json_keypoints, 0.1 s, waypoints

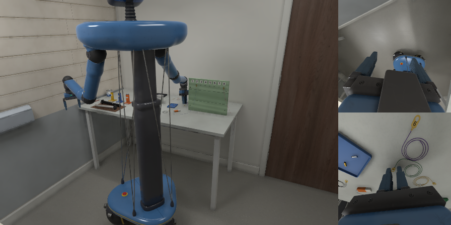R 387 -654 29, -23 10 -97, -2 -100 -9, 16. L 561 349 134, 0 0 -100, 0 -100 0, 94. Base. Camera -1306 551 716, 80 -48 -36, -52 -85 -2
{"right": {"points": [414.4, -665.2, 144.9, 387.3, -635.8, 30.3, 386.7, -671.5, 26.9]}, "left": {"points": [560.6, 348.6, 253.5, 560.6, 291.7, 133.5, 560.6, 405.7, 133.5]}, "base": [0.0, 0.0, 0.000]}

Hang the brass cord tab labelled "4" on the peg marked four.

{"right": {"points": [418.6, -665.3, 156.1, 383.0, -643.5, 42.1, 400.3, -674.4, 36.4]}, "left": {"points": [560.4, 349.0, 253.5, 560.4, 292.0, 133.5, 560.4, 406.0, 133.5]}, "base": [-0.4, 0.1, 0.000]}
